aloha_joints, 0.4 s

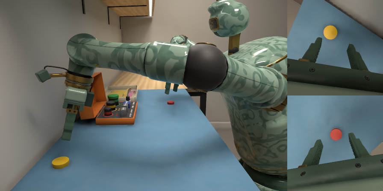R joints 149 45 -99 138 -108 110 -89, 437 -180 850, 17 -12 -98, -59 -81 -1, 60. L joints 139 44 -108 73 -117 100 -162, 724 362 867, 28 12 -95, 37 -93 -1, 59. Torso joints 71. Base. Camera 467 864 1087, 10 -96 -24, -99 -10 -3
[2.434, 0.774, -1.885, 1.272, -2.050, 1.740, -2.835, 0.53, 2.604, 0.785, -1.723, 2.414, -1.882, 1.915, -1.551, 0.54, 0.071, 0.000, 0.000, 0.000]

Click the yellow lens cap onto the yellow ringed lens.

[2.350, 0.766, -1.878, 1.180, -2.038, 1.656, -2.860, 0.53, 2.604, 0.785, -1.723, 2.414, -1.882, 1.915, -1.551, 0.54, 0.071, 0.000, 0.000, 0.000]
